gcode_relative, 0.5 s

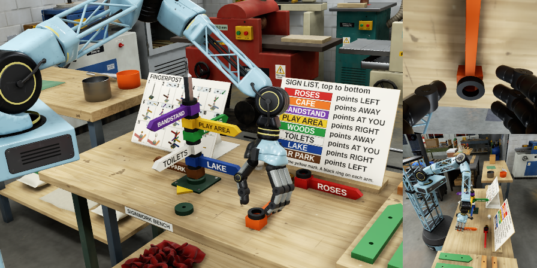R 621 -187 65, -27 -10 -96, 35 -94 0, 69, tips 0 -47 176, 30 45 178, 0 45 178, -30 45 178. Base. Camera -79 -1100 711, 47 81 -36, 85 -53 -7

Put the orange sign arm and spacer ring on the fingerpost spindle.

G91 G1 X1.0 Y0.9 Z-34.5 A0.0 B0.2 C0.6 S54.1
M100 (thumb) 0.0 9.6 -1.0
M100 (index) 0.0 -7.2 0.0
M100 (middle) 0.0 -7.2 0.0
M100 (ring) 0.0 -6.9 -0.1
